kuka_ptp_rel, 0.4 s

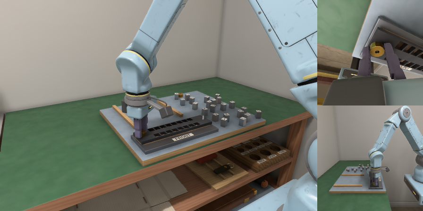R joints -11 31 14 118 -23 38 -12, 471 164 61, 0 0 -100, 59 -81 0, 25. Torso joints 525. Camera -37 391 363, 81 -46 -37, -50 -87 0

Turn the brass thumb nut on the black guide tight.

PTP_REL {A1 -10.27, A2 0.38, A3 -13.64, A4 -2.03, A5 12.74, A6 0.34, A7 38.33}
GRIP(18.6)
